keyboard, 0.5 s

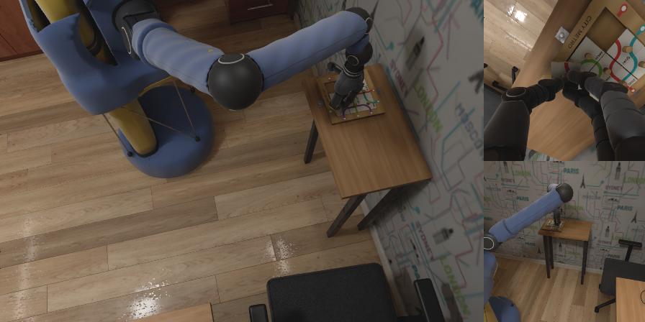R 296 1138 723, 0 100 -1, 72 1 69, 0, tips 0 -12 177, 15 14 179, -15 7 177. Base. Camera 1994, -5 91 41, 100 5 0

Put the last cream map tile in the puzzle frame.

> a7 f11 w86 e26 x1
